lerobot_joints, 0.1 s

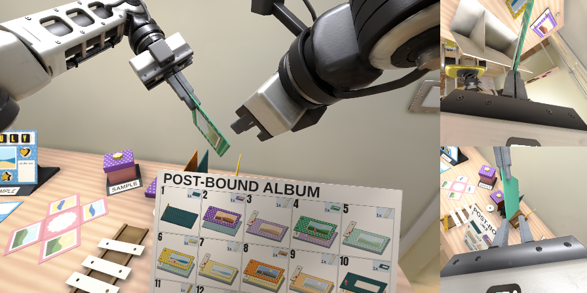R joints 144 45 -105 131 -94 61 43, 403 -74 1166, 71 31 -63, 62 -70 36, 22. L joints 109 8 -86 36 -40 107 61, 498 12 1170, -38 -56 -74, 38 -82 42, 1. Torso joints 377. Base. Camera 130 -8 1275, 87 -8 -49, -9 -100 0
{"right_j1.pos": 143.8, "right_j2.pos": 44.7, "right_j3.pos": -105.5, "right_j4.pos": 131.4, "right_j5.pos": -93.7, "right_j6.pos": 61.0, "right_j7.pos": 43.1, "right_grip.pos": 20, "left_j1.pos": 108.8, "left_j2.pos": 8.2, "left_j3.pos": -85.6, "left_j4.pos": 36.3, "left_j5.pos": -39.7, "left_j6.pos": 106.9, "left_j7.pos": 61.1, "left_grip.pos": 1, "t1.pos": 376.7, "forward.pos": 0.0, "left.pos": 0.0, "turn_left.pos": 0.0}

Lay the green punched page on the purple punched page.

{"right_j1.pos": 145.5, "right_j2.pos": 43.5, "right_j3.pos": -103.2, "right_j4.pos": 131.8, "right_j5.pos": -94.1, "right_j6.pos": 59.7, "right_j7.pos": 42.1, "right_grip.pos": 20, "left_j1.pos": 106.4, "left_j2.pos": 13.0, "left_j3.pos": -83.4, "left_j4.pos": 40.9, "left_j5.pos": -35.0, "left_j6.pos": 104.5, "left_j7.pos": 68.0, "left_grip.pos": 0, "t1.pos": 375.5, "forward.pos": 0.0, "left.pos": 0.0, "turn_left.pos": 0.0}
